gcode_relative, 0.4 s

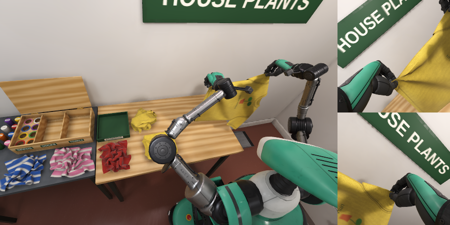R 546 -271 509, 39 -1 -92, 92 -5 39, 0, tips 18 47 122, 19 60 127, 5 53 125, -12 50 122, -27 51 109. L 537 54 464, 36 -12 -92, -88 28 -38, 0, tips 16 -45 122, 16 -60 126, 4 -54 124, -12 -50 122, -28 -53 109. Base. Camera 17 484 971, 60 -24 -76, -25 -96 10

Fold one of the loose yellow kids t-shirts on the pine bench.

T1 G91 G1 X0.0 Y0.0 Z0.0 A0.0 B0.0 C0.0 S0.3
M100 (base) -0.2 0.6 -0.2
